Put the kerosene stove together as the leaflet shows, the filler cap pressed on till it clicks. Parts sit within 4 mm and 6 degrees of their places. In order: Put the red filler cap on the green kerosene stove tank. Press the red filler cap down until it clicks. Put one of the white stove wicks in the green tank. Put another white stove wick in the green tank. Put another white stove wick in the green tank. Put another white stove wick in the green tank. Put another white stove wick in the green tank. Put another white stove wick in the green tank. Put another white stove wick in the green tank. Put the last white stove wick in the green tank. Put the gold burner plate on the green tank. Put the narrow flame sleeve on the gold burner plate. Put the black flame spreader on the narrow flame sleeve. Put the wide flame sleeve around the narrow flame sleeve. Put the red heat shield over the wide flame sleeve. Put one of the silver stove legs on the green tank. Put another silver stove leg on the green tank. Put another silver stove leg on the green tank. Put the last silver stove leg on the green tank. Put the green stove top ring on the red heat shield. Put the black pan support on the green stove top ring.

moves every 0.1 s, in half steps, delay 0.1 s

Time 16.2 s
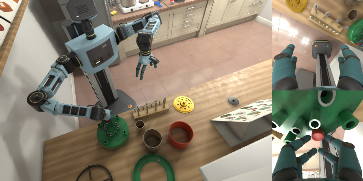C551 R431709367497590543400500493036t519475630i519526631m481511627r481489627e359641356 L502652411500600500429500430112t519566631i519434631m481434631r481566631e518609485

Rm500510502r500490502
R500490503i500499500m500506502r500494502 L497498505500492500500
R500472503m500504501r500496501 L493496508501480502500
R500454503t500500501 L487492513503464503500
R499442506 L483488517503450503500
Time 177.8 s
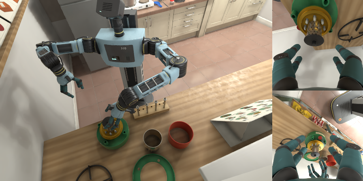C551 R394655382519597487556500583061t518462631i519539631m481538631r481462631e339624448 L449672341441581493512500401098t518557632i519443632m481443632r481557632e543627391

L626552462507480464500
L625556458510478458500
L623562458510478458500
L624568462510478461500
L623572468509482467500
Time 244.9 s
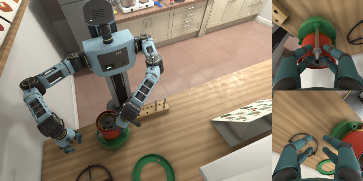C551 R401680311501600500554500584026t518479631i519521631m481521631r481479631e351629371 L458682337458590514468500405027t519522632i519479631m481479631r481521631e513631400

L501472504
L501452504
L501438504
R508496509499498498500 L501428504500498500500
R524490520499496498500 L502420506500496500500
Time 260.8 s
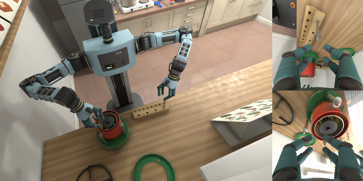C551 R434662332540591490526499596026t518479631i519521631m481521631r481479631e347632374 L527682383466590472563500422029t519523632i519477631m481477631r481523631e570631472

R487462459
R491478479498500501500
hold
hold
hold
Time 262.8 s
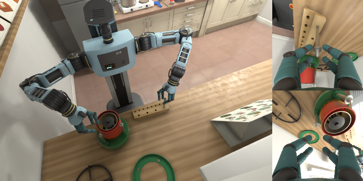C551 R431655324540591490526500597026t518479631i519521631m481521631r481479631e350629371 L527695384465590473562500421021t519518632i519481631m481480631r481520631e570633471

L498502501t500494500i500506500m500505500r500495500
Lt500494500i500506500m500505500r500495500
Lt500494500i500506500m500505500r500495500
Lt500499499i500501499m500505500r500495500
Lm500505500r500495500
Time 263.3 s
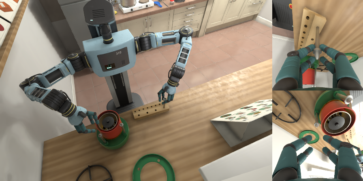C551 R431655324540591490526500597026t518479631i519521631m481521631r481479631e350630371 L527696384466590473562500422009t519511632i519487632m481487631r481513631e570633470

Lm500505500r500495500
Lm500505500r500495500
Li500502499m500501499r500499499
Lt500493497i500512495m500509495r500491495
L500490503t500486494i500521491m500518490r500482490
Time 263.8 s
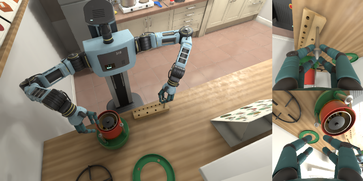C551 R431655324540591490526500597026t518479631i519521631m481521631r481479631e350630371 L527696384466590473562500422008t519511631i519487631m481494630r481507630e570633470

L500474503t500483491i500526486m500523486r500477486
L500456503i500525487r500478487
L498444501t500487494i500521490m500518490r500482490
L496438501t500492497i500514494m500511495r500489495
L490438498500498500500t500494498i500511495m500509496r500492496
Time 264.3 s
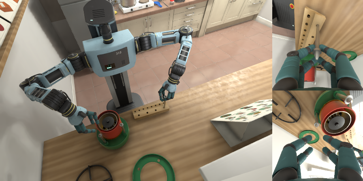C551 R431655324540591490526500597026t518479631i519521631m481521631r481479631e350630371 L527688384466590473562500422006t519510630i519488631m481495630r481505630e570632472

L475442492500496500500
L455450485501492502500
L430458477500488500500
L405466469500484500500
L387468462500480500500e485450412
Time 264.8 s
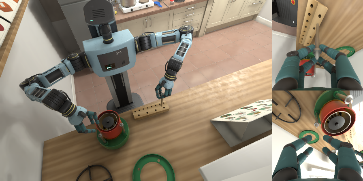C551 R431655324540591490526500597026t518479631i519521631m481521631r481479631e350630371 L520679381467590471566500425007t519510631i519487631m481494630r481506630e569629468

L375470460498476501500t499492497i500513495m500510495r500490495e474442398
L369470459498472501500t499490496i500516493m500513493r500487493e465436392
L368470460498470501500t500489495i500518492m500515492r500485492e451432388
L368468460498468501500t500487494i500521490m500518490r500483490e437432387
L366468462500468503500t500486493i500523488m500520488r500481489e424432389
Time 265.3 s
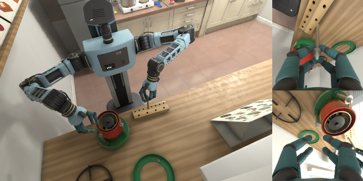C551 R431655324540591490526500597026t518479631i519521631m481521631r481479631e350629371 L493673371474590466579500439006t519510630i519488631m481495630r481505630e562615444

L366472464500468503500t500484493i500525487m500522487r500479488e411436392
L363480467498468501500e399442397
L362490472498470501500t500485493e388450403
L363500477498474501500e382460411
R501498502 L370506482497476503500
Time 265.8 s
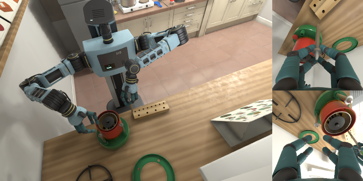C551 R431655324540591490526500597026t518479631i519521631m481521631r481479631e350629371 L467669364482590461590500457006t519510630i519488631m481495630r481505630e542603424

L382510485497480503500
L402510489497484503500
L424510492498488501500
L449506497
L472504500
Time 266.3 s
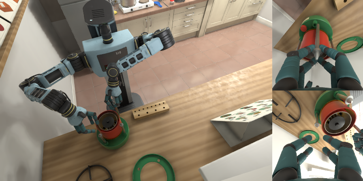C551 R431655323540591490526500597026t518479631i519521631m481521631r481479631e350629371 L449671362486590459594500467006t519510630i519488631m481495630r481505630e526601415

L488500502498498501500t500487494i500522489m500518490r500482490
Lt500492497i500514494m500511495r500489495
Lt500494498i500512495m500508496r500492496
hold
Lt500493497
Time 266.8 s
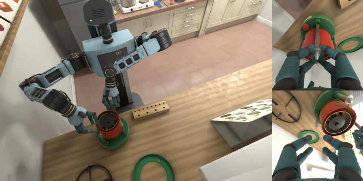C551 R431655323540591490526500597026t518479631i519521631m481521631r481479631e350629371 L446672362486590458595500468007t519510631i519488631m481494630r481506630e522601413

Lr500491496
hold
L504498502
hold
hold
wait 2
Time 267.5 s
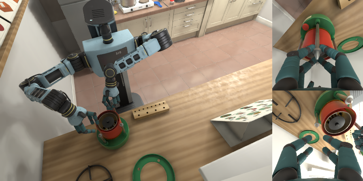C551 R431655323540591490526500597026t518479631i519521631m481521631r481479631e350629371 L447672362486590458595500468007t519510631i519488631m481494630r481506630e522601413

L501506502
L500514500
L500518500503500500500
L500518500
L501516502
L501518502
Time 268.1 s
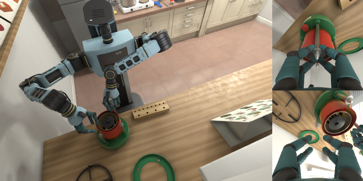C551 R431655323540591490526500597026t518479631i519521631m481521631r481479631e350629371 L447674361486590459595500468007t519510631i519488631m481494630r481506630e522602412

L501524504
L501532504
L501534504
L500532503
hold
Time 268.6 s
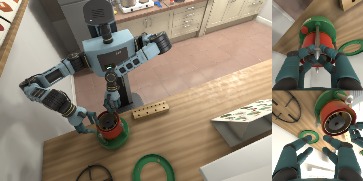C551 R431655323540591490526500597026t518479631i519521631m481521631r481479631e350629371 L447680361486590460595501468007t519510631i519488631m481494630r481506630e521604411

L501510502
L503502503
Lt500491496i499514494m500512494r500488494
Lt500489495i499517493m500514493r500486493
Lt500488494i499519491m500516491r500484491
Lt500494497i499510496m500508496r500492496
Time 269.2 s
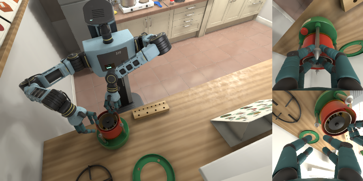C551 R431655323540591490526500597026t518479631i519521631m481521631r481479631e350629371 L447682361486590459595501468006t519510631i519488631m481495630r481506630e521605410

Lt500501500i500500499m500499500r500501500
Lt500503500i500498500m500498500r500503500
Lt500504500i500496500m500496500r500504500
Lt500510500i500490500m500486501r500512501
Lt500508501i500492500m500484501r500513501
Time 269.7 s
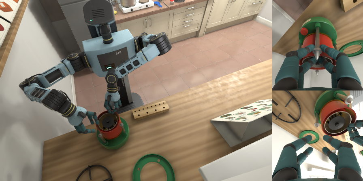C551 R431655324540591490526500597026t518479631i519521631m481521631r481479631e350629371 L447682361486590459595501468012t519513630i519485631m481493630r481508630e521605410

Li500496500m500483501r500513501
Lm500488500r500511501
L501490502i500501500m500498500r500504500
L501472502m500503500r500499500
L501454502
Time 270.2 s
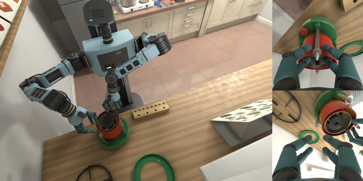C551 R431655323540591490526499597026t518479631i519521631m481521631r481479631e350629371 L447682361486590460595501468026t519521631i519478631m481474631r481524631e521605410

L500442503m500503500
L504436505
L509432505500502500500
L526442507503506497500t500497500i500502500m500502500r500498500
L547462511507510497500t500494498i500508498m500507498r500493498e543494524
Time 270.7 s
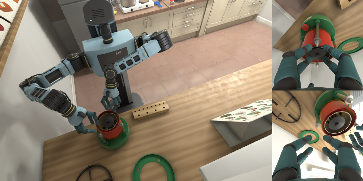C551 R431655323540591490526499597026t518479631i519521631m481521631r481479631e350629371 L447670361486590460595501468026t519521631i519479631m481479631r481521631e524601414

L568484514510512497500t500497499i500503499m500502499r500498499
L581500514512514496500t500501500i500500501m500500501r500500501
L597504512512514496500
L614504511512514493500i500498501r500501501
L630498508512514493500
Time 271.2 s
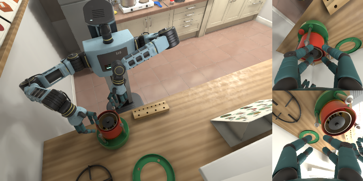C551 R431655323540591490526499597026t518479631i519521631m481521631r481479631e350629371 L459667363485593466592501461020t519518631i519482631m481481631r481519631e534602418

L640494508512514493500
L646490506511514494500
L649488506511512494500
L649486506511512494500
L647484504512512493500e551522559
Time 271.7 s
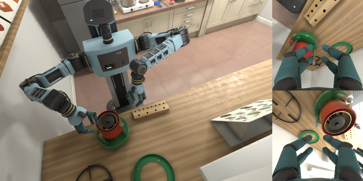C551 R431655323540591490526500597026t518479631i519521631m481521631r481479631e350629371 L489666364485596475587501451022t519519631i519481631m481481631r481519631e554610433

L639484503509512492500e537518550
L628484502509510492500e530514543
L608486503508508494500e521512532
L585488503506506495500
L559492504503504495500
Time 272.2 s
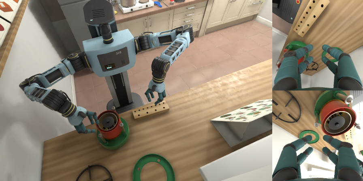C551 R431655324540591490526500597026t518479631i519521631m481521631r481479631e350629371 L512663365487597482584501445022t519519631i519481631m481481631r481519631e559613441

L532494502
hold
hold
hold
hold
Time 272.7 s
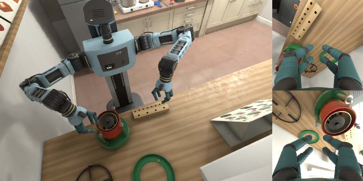C551 R431655324540591490526500597026t518479631i519521631m481521631r481479631e350629371 L520662365489598484583500444022t519519631i519481631m481481631r481519631e561613443

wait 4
B500501497
B498503490
B496505478
B494508466
L498498504 B492511454
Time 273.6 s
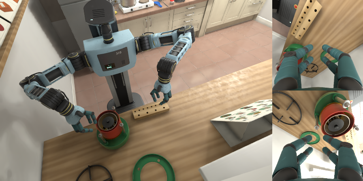C551 R427655325540591488530500595026t518479631i519521631m481521631r481479631e348629375 L517663363488598484580500440022t519519631i519481631m481481631r481519631e561613440

B491514445
B490516436
B489518429
B488519423
B487520420
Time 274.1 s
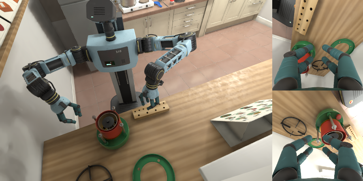C551 R400655341536591479552500585026t518479631i519521631m481521631r481479631e336629410 L496663355484598488563500422022t519519631i519481631m481481631r481519631e558613418

B487520418
B487520418
B487520420
B487519424
B489518429
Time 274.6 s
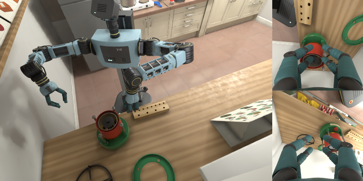C551 R374655367528591469575500567026t518479631i519521631m481521631r481479631e333629452 L471663353482598493538500408022t519519631i519481631m481481631r481519631e548613395

B490516436
B491514445
B492511455
B494508466
B497505478
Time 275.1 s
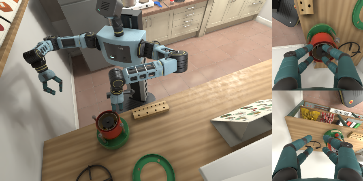C551 R363655386522591465585500552026t518479631i519521631m481521631r481479631e337629475 L456663355481598496521500402022t519519631i519481631m481481631r481519631e539613384

hold
hold
hold
hold
hold
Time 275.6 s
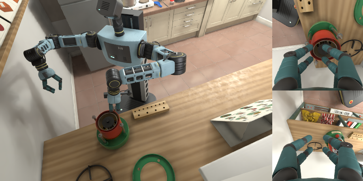C551 R362655389521591464587500550026t518479631i519521631m481521631r481479631e338629480 L453663355480598496519500402022t519519631i519481631m481481631r481519631e537613381

L517504492499502498500
L532510479500504497500
L554520462501506494500
L571528451501508492500
L586538438502512490500
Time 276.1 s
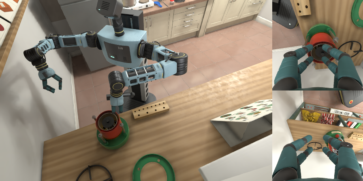C551 R362655389521591464586500550026t518479631i519521631m481521631r481479631e338629480 L458664352482598497517500401022t519519631i519481631m481481631r481519631e539615382

L594546429501512489500
L599556425501512489500
L598562424500512487500
L595570423500512487500e510522500
L591576424498512488500
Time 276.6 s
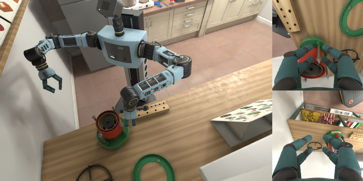C551 R362655389521591464587500550026t518479631i519521631m481521631r481479631e338629480 L479676336490599500507501400022t519519631i519481631m481481631r481519631e545622383

L586584425498512488500
L580588428498510491500
L574596430498510491500
L567600430498508491500
L561606433497508493500
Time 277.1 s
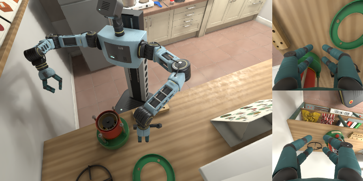C551 R362655389521591464587500550026t518479631i519521631m481521631r481479631e338629480 L493692323495600501501501400022t519519631i519481631m481481631r481519631e545626381

L554608436497506493500
L544604444
L535594454496504495500
L525576464
L517558476
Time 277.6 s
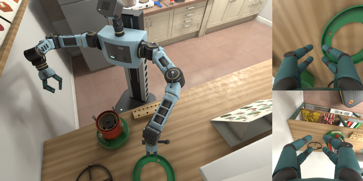C551 R362655389521591464587500550026t518479631i519521631m481521631r481479631e338629480 L503712311499600501497501400022t519519631i519481631m481481631r481519631e537635377

L509536485496502498500
hold
hold
hold
hold
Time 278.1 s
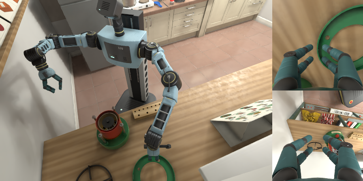C551 R362655389521591464587500550026t518479631i519521631m481521631r481479631e338629480 L504718308500600500496500400022t519519631i519481631m481481631r481519631e533639376

hold
hold
hold
L500496503
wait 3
L498510501
L500524500
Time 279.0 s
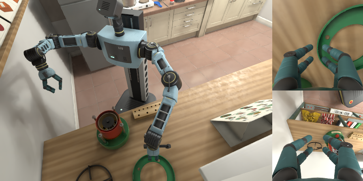C551 R362655389521591464587500550026t518479631i519521631m481521631r481479631e338629480 L504718308500600500496500400022t519519631i519481631m481481631r481519631e534639376

L498536501
L498542501
L498536501500500500500
L501530502t500495500i500506500m500505500r500495500
L501518502
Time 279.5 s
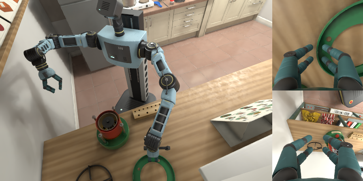C551 R362655389521591464587500550026t518479631i519521631m481521631r481479631e338629480 L504725308500600500496500400022t519519631i519481631m481481631r481519631e531643375

L501510502t500495500i500506500m500506500r500495500
L500504503t500495500i500506500m500506500r500495500
L500502503t500495500i500506500m500506500r500495500
Lt500495500i500506500m500506500r500495500
Lt500495500i500503500m500506500r500495500
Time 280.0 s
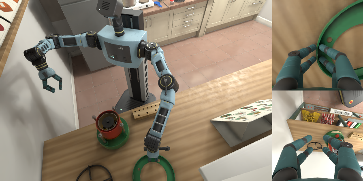C551 R362655389521591464587500550026t518479631i519521631m481521631r481479631e338629480 L504727308500600500496500400004t519510631i519490632m481490631r481511631e530644375

Lt500495500i500500499m500501499r500495500
Lt500499500i500500499m500500499r500495500
Lt500496498i500510496m500509496r500494497
Lt500489494i500523489m500523489r500483491
L504502512t500481489i500533480m500533480r500473482
L507500525t500480487i500534477m500534477r500470479
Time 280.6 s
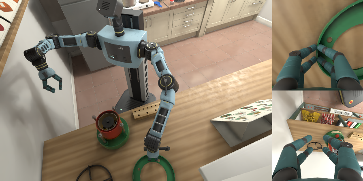C551 R362655389521591464586500550026t518479631i519521631m481521631r481479631e338629480 L504727308500600500496500400000t519506630i519492631m481493631r481507630e530644375

L514500543
L518500560t500480488i500532478m500532478
L522500572e569476524
L523500579e569476529
L523500582e565478533
